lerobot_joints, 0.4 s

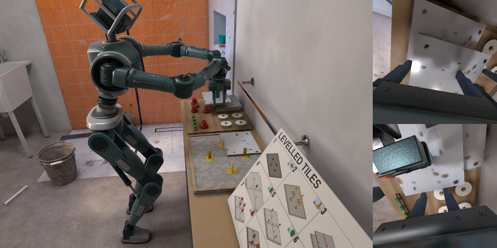R joints 78 14 -76 69 74 -98 -37, 543 -62 85, -1 -4 -100, 100 0 0, 41. L joints 84 21 -86 75 87 -85 56, 545 74 88, 2 -10 -99, 4 -99 10, 110. Torso joints 369. Base. Camera 316 -1337 635, 3 89 -46, 100 -6 -5
{"right_j1.pos": 78.0, "right_j2.pos": 13.6, "right_j3.pos": -75.6, "right_j4.pos": 69.4, "right_j5.pos": 73.8, "right_j6.pos": -98.3, "right_j7.pos": -36.6, "right_grip.pos": 37, "left_j1.pos": 84.0, "left_j2.pos": 21.4, "left_j3.pos": -85.8, "left_j4.pos": 74.8, "left_j5.pos": 86.7, "left_j6.pos": -85.2, "left_j7.pos": 55.7, "left_grip.pos": 100, "t1.pos": 368.7, "forward.pos": 0.0, "left.pos": 0.0, "turn_left.pos": 0.0}

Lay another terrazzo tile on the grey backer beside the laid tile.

{"right_j1.pos": 73.5, "right_j2.pos": 26.9, "right_j3.pos": -72.8, "right_j4.pos": 97.3, "right_j5.pos": 77.0, "right_j6.pos": -100.7, "right_j7.pos": -24.0, "right_grip.pos": 37, "left_j1.pos": 83.7, "left_j2.pos": 22.7, "left_j3.pos": -85.7, "left_j4.pos": 94.6, "left_j5.pos": 86.0, "left_j6.pos": -83.9, "left_j7.pos": 73.7, "left_grip.pos": 100, "t1.pos": 368.8, "forward.pos": 0.0, "left.pos": -0.2, "turn_left.pos": 0.0}
